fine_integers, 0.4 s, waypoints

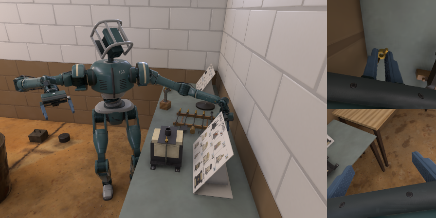R 486 -273 349, 79 30 -54, 36 -93 0, 110. L 376 758 54, 14 19 -97, -60 -76 -24, 14. Base. Camera 1485 -29 826, -86 24 -44, 26 97 2
48557,-27330,34897,-25684,-4733,-14074,11000,37631,75754,5438,-27500,9463,-1010,1421,0,0,0

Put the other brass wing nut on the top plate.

48557,-27326,34896,-25683,-4734,-14074,11000,44610,67815,4571,-29572,10055,-14,0,6,-1,-1
